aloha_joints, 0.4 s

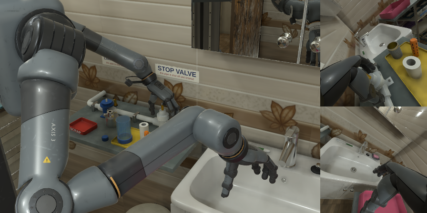R joints -32 35 15 131 38 -63 4, 389 -425 216, 0 1 -100, 100 0 0, 96, tips 17 -13 122, 29 106 123, 6 107 125, -18 107 121. L joints 44 52 -73 82 92 -29 -39, 569 184 66, 1 1 -100, -46 89 0, 73, tips 17 -2 124, 28 -91 125, 6 -91 125, -13 -41 67. Torso joints 910. Base. Camera -158 -917 819, 48 74 -48, 82 -57 -5
[0.770, 0.912, -1.282, 1.438, 1.614, -0.508, -0.680, 0.76, 0.017, -0.002, 0.124, 0.028, -0.091, 0.125, 0.006, -0.091, 0.125, -0.013, -0.041, 0.067, -0.551, 0.605, 0.259, 2.279, 0.667, -1.105, 0.076, 1.00, 0.017, -0.013, 0.122, 0.029, 0.106, 0.123, 0.006, 0.107, 0.125, -0.018, 0.107, 0.121, 0.910, 0.000, 0.000, 0.000]

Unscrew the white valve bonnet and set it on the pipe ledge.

[0.600, 0.838, -1.018, 1.427, 1.443, -0.655, -0.694, 0.76, 0.017, -0.002, 0.124, 0.028, -0.091, 0.125, 0.006, -0.091, 0.125, -0.013, -0.041, 0.067, -0.551, 0.605, 0.258, 2.277, 0.666, -1.103, 0.075, 1.00, 0.017, -0.013, 0.122, 0.029, 0.106, 0.124, 0.006, 0.107, 0.125, -0.018, 0.107, 0.121, 0.911, 0.000, 0.000, 0.000]
